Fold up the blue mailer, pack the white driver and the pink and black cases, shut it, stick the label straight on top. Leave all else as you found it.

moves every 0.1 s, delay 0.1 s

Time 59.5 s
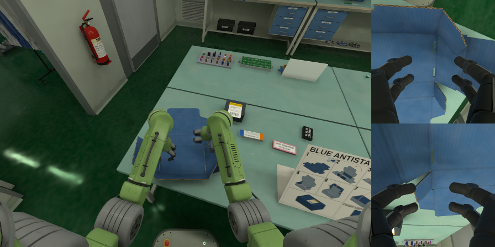C551 R528671362494595531400493500050t519467631i518533631m482534631r482466631e544631269 L472670339489599500401489502070t519543645i518457645m482457645r482543645e457623267 E500552

R509502524493500500500i500499500 L518509502501500496500
R509503524494500500500r500501500 L518511502501500496500
R509503524494500500500 L517512502500500496500
R508504522495500500500m500499500r500501500 L516512501500500496500
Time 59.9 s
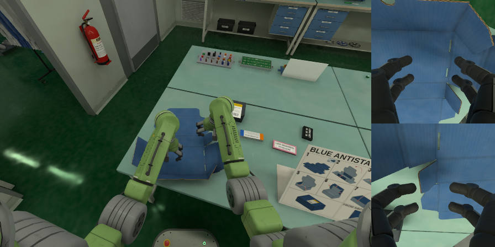C551 R532672373493598519400493501049t519468631i518532631m482533631r482467631e544623287 L482675340495600500400495502070t519543645i518457645m482457645r482543645e459624269 E500552

R506505519496500500500 L514510501
R504506514 L511508501501500497500
R502506510500500500500 L509506501
R500506505 L506504499500500498500
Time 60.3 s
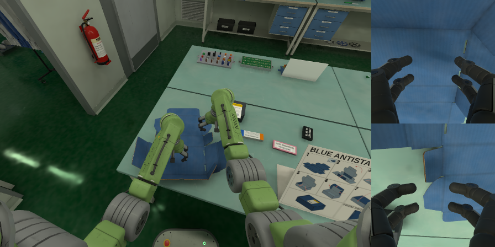C551 R534675380493599514400493501049t519468631i518532631m482533631r482468631e544619295 L487679341498600500400498502070t519543645i518457645m482457645r482543645e459625269 E500552

L503501499
R500500499 L501500499
hold
hold
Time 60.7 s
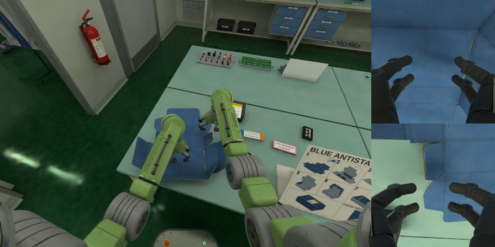C551 R535676382493599514400493501049t519468631i518532631m482532631r482468631e545619296 L489680341500600500400500502070t519543645i518457645m482457645r482543645e460626270 E500552

hold
hold
R499498498
R499498497
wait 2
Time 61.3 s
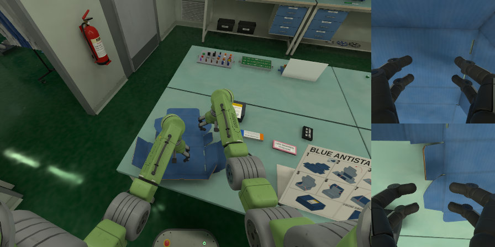C551 R535676382493599514400493501049t519468631i518532631m482532631r482468631e544619296 L489680341500600500400500502070t519543645i518457645m482457645r482543645e460626270 E500552

R500499499
hold
R500505499t500500501i500499500m500499500r500501500 L500509499
R500516499t500505500i500492498m500492498r500508498 L500527499
R499522499t500502500i500498500m500498500r500502500 L500533499
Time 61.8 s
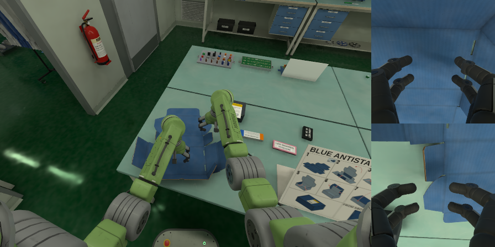C551 R535678382493599514400493501048t519468631i518532631m482532631r482468631e544619296 L489683341500600500400500502070t519543645i518457645m482457645r482543645e460626270 E500552

R498522500t500503499i500497500m500497500r500503500 L499523499
R495516499t500507500i500493501m500493501r500506501 L500513500
R492507498t500513500i500488500m500488500r500512500 L500510499
R491501499i500489500m500489500r500511500 L499512497
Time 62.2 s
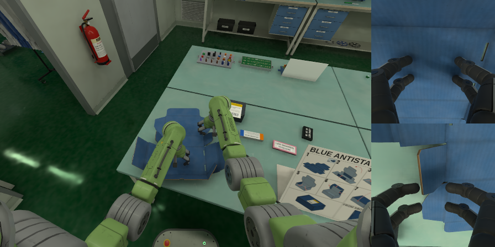C551 R533686382493599514400493501034t519475631i518525631m482525631r482475631e544621296 L489691342500600500400500502069t519543645i518458645m482458645r482544645e460629270 E500552

R491499501i500495500m500495500r500505500 Li500499501m500499501r500498501
R490500501t500496498i500496498m500496498r500504498
R490500501t500504495i500485492m500485492r500514492
R492500500t499500500i500499500m500499500r500501500 Lr500497501
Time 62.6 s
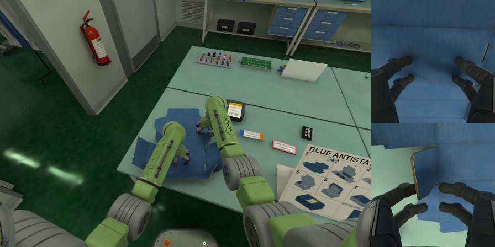C551 R529686383493599514400493501016t519481629i518513628m482513628r482487628e542621298 L489691343500600501400500502070t519543645i518458644m482458645r482544645e460629271 E500552

Rt500503499i500496499m500496499r500504499
Rt500500502i500507504m500507504r500494504 Lt499500501i500499502
Rt500502501i500500502m500500502r500500502 Lm500498501r500497502
R500500501t500505501i500498502m500497502r500502502 Li500498502
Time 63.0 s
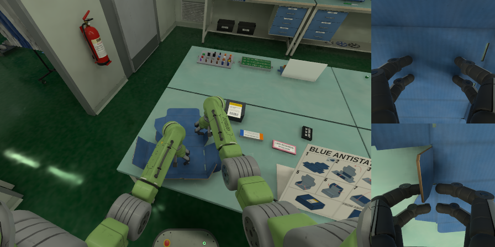C551 R528686383493599514400493501013t519484630i518513630m482513630r482487630e542621298 L489691343500600501400500502069t518543645i518458645m482458645r482544645e460629271 E500552

Rt500506501m500496501 Lm500498501r500496502
Rt500505500i500495500m500495500r500504500
Rt500504500i500495500m500495500r500505500
Rt500504500i500495500m500495500
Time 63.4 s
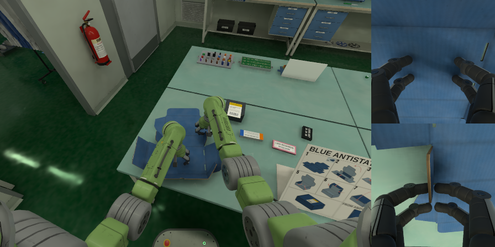C551 R528686383493599514400493501003t519490630i518509630m482508631r482491630e542620298 L489691343500600501400500502069t518543646i518457645m482457645r482544645e460629271 E500552

Rt500499500i500496500r500505500 Lr500496501
Rt500506495i500489492m500489492r500511493 Lt500500499
Rt500514489i500478482m500479482r500521483
Rt500520484i500473474m500472473r500527474
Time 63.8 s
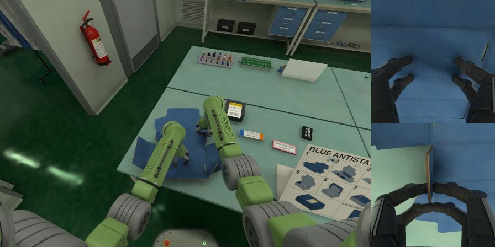C551 R528686383493599514400493501000t519491630i518505630m482506630r482494630e542620298 L489691343500600501400500502069t518543645i518457645m482457645r482544645e460629271 E500552

Ri500473475m500473475r500526476
Rt499520484i500471474m500472475r500527476 Lm500498500r500496501
Rt499520485m500472476
hold
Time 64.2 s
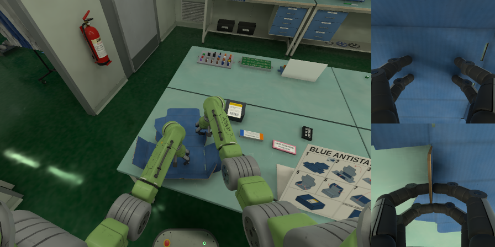C551 R528686383493599515400493501000t518492630i518506630m482505629r482495629e542621298 L489691343501600501400501502070t518543645i518457645m482457645r482543645e460629271 E500552

Rt501520484
Lr500496501
R500498498501499499500
R500496495502499500500
R500493492503500500500
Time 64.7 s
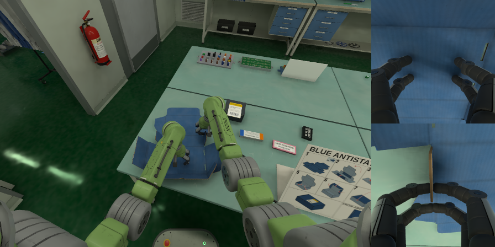C551 R528685382493599516400493501000t519493630i518506631m482505629r482494629e542621297 L489691343501600501400501502070t518543645i518457645m482457645r482543645e460629271 E500552

R499492489504500500500
R498490485505500500500
R498490481505500500500
R498491477506500500500
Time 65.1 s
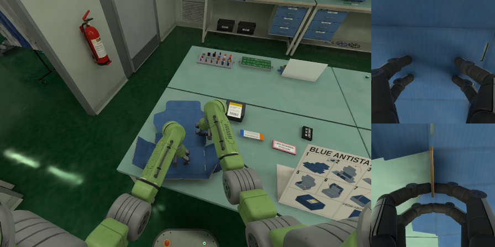C551 R527681378493597523400493500000t519492631i518506631m482505629r482494629e542625289 L489691342501600501400501502070t518543645i518457645m482457645r482543645e460629271 E500552

R498493475506500500500
R498497473506500500500
R498501471507500500500
R499506471507500500500
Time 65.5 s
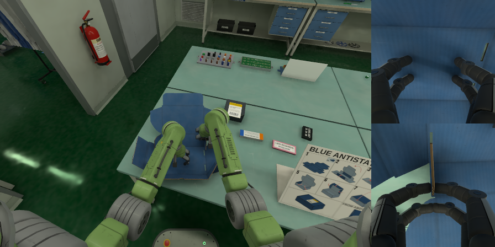C551 R527678367494593536400493500000t519492631i518506631m482505629r482494629e544632271 L489691343501600501400501502070t518543645i518457645m482457645r482543645e460629271 E500552

R499509472507500500500
R499513474505500500500
R499515478503500500500 Lr500495502
R499511486
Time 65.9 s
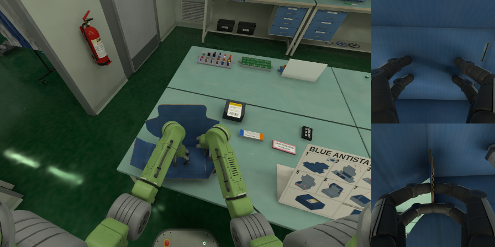C551 R526680359494590544400494499000t519492631i518506631m482505629r482494629e545636259 L489691343501600501400501502070t518543645i518457645m482457645r482543645e460629271 E500552

R499510491499499500500t500520482i500471471r500528477
Lm500499500
hold
hold
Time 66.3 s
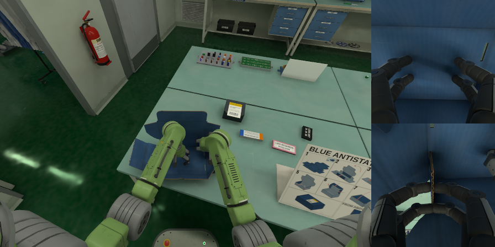C551 R526681358494588547400494499000t520492631i518506632m482505629r482494628e546637254 L489691343500600501400500503070t518543645i518457645m482457645r482543645e460629271 E500552

L500496498499499502500t500496495i500505494m500505494r500493494
L500479498499499503500t500492490i500511486m500511486r500489486
L500457501500500504500t500488487i500512486m500512487r500491486
L497448499500500505500t500490493i500504499m500504499r500498499
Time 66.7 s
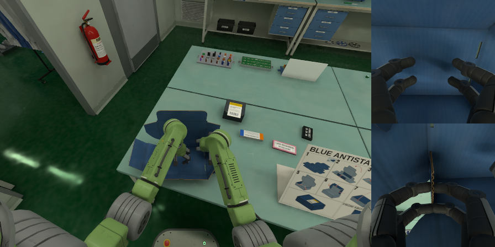C551 R526680357494588546400494499000t520492631i518506632m482505629r482494628e546637253 L489683342496600500400496502050t518534635i518468633m482468634r482532634e461626271 E500552

L484452495500500506500t500491499i500513499m500513499r500488499
R500509495497500500500t498520482i500471470r500527478 L469462492500500506500t500506503i500502497m500502497r500497497
L455475490499500506500t501505498i500499495m500499495r500501495e489497491
L449487489499500506500t501501496i500496497m500496497r500504497e487503488
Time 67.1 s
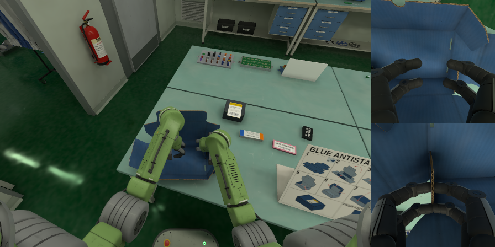C551 R526680357494588546400494499000t518492631i518505632m482505629r482494628e546637253 L480667340490599501401490502041t518531635i518474632m482474632r482526632e459621269 E500552

L452498490499500505500t500496496e488505487
L461505492499500505500
L476513495
L489517498
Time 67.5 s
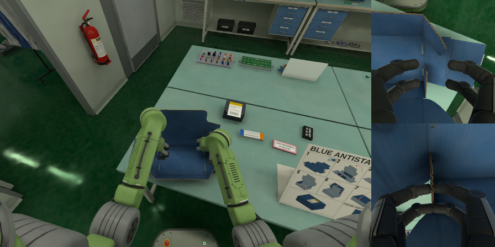C551 R526679357494589546400494499000t517492631i518505632m482505628r482494628e546637254 L461667337483599500401483502042t518529630i518471630m482471630r482529630e454623264 E500552

L497513499
Rr500527480
hold
hold
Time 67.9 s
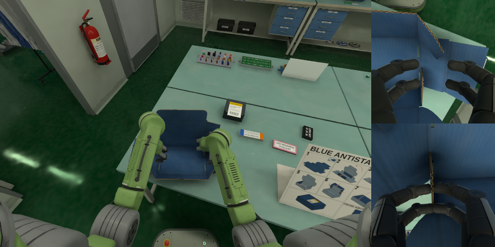C551 R526679357494589546400494499000t517492631i518505632m482505629r482494628e546637254 L460671337483598500402483502042t518529630i518471630m482471630r482529630e454625263 E500552

L497512499
L495525499
L495531499
L496528499t500497500i500502500m500503500r500497500
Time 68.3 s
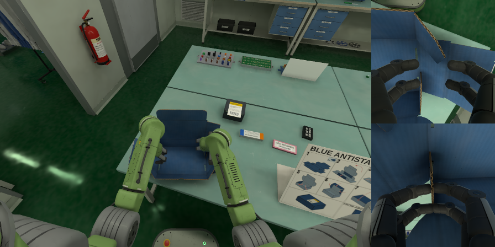C551 R526679357494589546400494499000t517492631i518505632m482505629r482494628e546637254 L459677337483598500402483502042t518529630i518471630m482471630r482529630e453627263 E500552

L501517500t500495500i500505500m500505500r500495500
L506506502501501499500r500495500
Rt502520482i500471469 L509501503t500497500i500505500m500505500r500495500
L509501504i500505500m500505500r500495500
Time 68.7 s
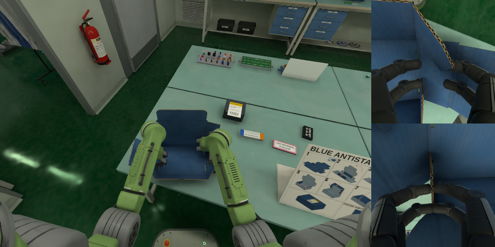C551 R526679357494589546400494499000t518492631i518505632m482505629r482494628e546637254 L461684337483599500401483503032t518524630i518476630m482476630r482524630e454630263 E500552

L508501506500500499500t500498500i500505500m500505500r500495500
L507501507500500498500t500498500i500505500m500505500r500495500
L506501508t500497500i500505500m500505500r500495500
L505500508t500496500i500505500m500505500r500495500
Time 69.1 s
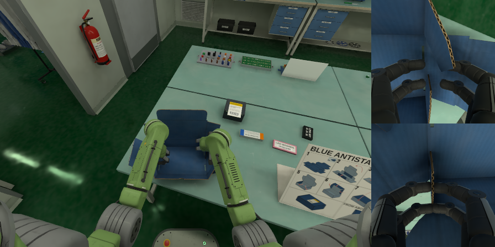C551 R526679357494588546400494499000t521492631i518506632m482504629r482494628e546637254 L464684340485599500401485503025t518522631i518481630m482481630r482519630e455630265 E500552

L504500505500500499500t500496500i500505500m500505500r500495500
L504500503t500496500i500505500m500505500r500495500
Lt500496500i500505500m500505500r500495500
Lt500496500i500505500m500505500r500495500
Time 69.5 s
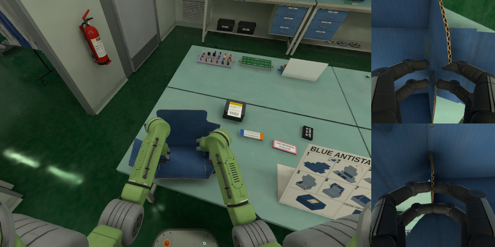C551 R526679357494588546400494499000t521492631i518506632m482504629r482494628e546637254 L465685342486599500401486503014t518517631i518487630m482487630r482513630e455629268 E500552

Lt500495500i500505500m500505500r500495500
Lt500495500i500505500m500505500r500495500
Rt497520483i500470468r500527481 Lt500495500i500505500m500505500r500495500
Lt500495500m500500499r500500499
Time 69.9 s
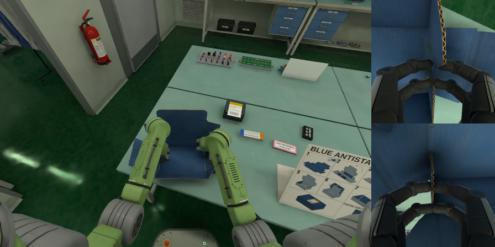C551 R526679357494588546400494499000t521492631i518506632m482504629r482494628e546637254 L465684342486599500401486503003t518512631i518493630m482492631r482508631e455629268 E500552

Lt500500499i500501500m500502499r500498499
Lt500493494i500512492m500514491r500486491
Lt500485488i500523481m500524481r500475481
Lt500480484i500528473m500530473r500470473
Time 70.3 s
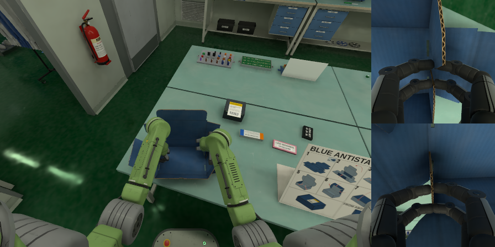C551 R526679357494589546400494499000t516492631i518505632m482505629r482494628e546637254 L466685342486599500401486503000t518510630i518495630m482493630r482507630e455629268 E500552

Li500528474
hold
R499500499500500500500 Lt501482486
hold
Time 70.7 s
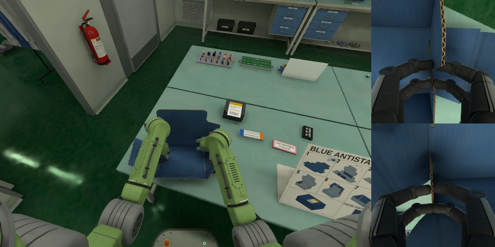C551 R526679356494588546400494499000t516492631i518505632m482505629r482495629e546637253 L466684342487599500401487503000t518509629i518494630m482493630r482507630e455629268 E500552

R500500500t503521483r500527477
hold
hold
R500499499500500500500
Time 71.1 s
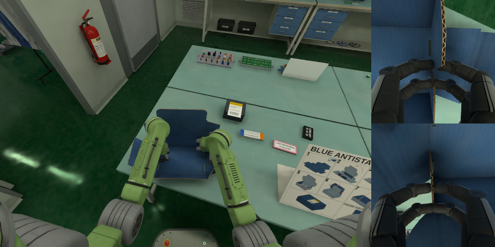C551 R526679356494588547400494499000t519492631i518506632m482505629r482495629e546637253 L466684342487599500401487503000t518509630i518494630m482493630r482507630e455629267 E500552

Rt499520482i500470466 L500501499500500501500
Rm500473476r500526477
Ri500470467m500474475r500526476 L499500499
Rt499514489i500477480m500482485r500517486
Rt500503498i500493496m500497497r500503497
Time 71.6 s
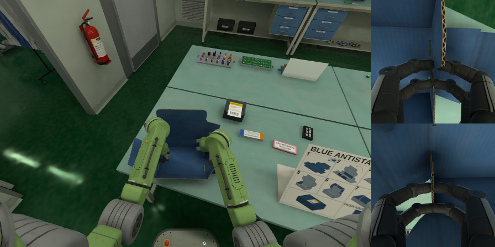C551 R526679356494588547400494498000t519492631i518506632m482505629r482495629e546637253 L466684342487599500401487503000t518509630i518494630m482493630r482507630e455629267 E500552

Rt500499500i500499500m500503500r500497500
Rt500498500i500501500m500505501r500495501
Rt500498500i500502500m500505501r500495501
Rt500498499i500502499m500504500
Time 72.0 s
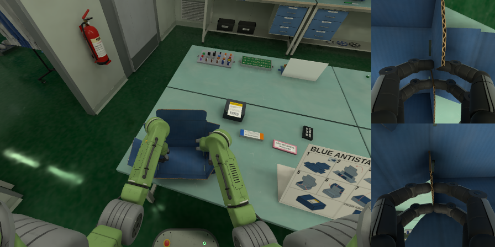C551 R526679356494588547400494499000t519491631i518507633m482507629r482492629e546637253 L465684342487599500401487503000t518509630i518494630m482493630r482507630e455629267 E500552

Rt500494499i500509498m500507500r500494500
Rt500490500i500512498m500510500r500490500
Rt500493500i500510499m500509501r500492501
Ri500505500m500505501
